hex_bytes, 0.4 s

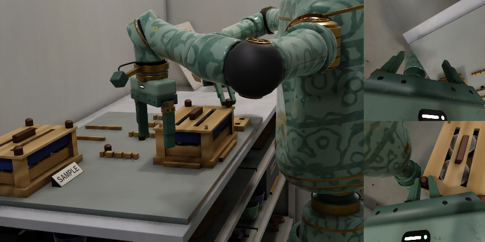R 117 364 1577, 15 67 -73, -98 1 -20, 20. L -68 320 1088, 0 100 0, -53 0 85, 96. Base. Camera 500, -1 26 97, 100 5 0

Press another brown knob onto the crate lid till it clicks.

76B800880800800800FFF8008008008008008001F8800800800
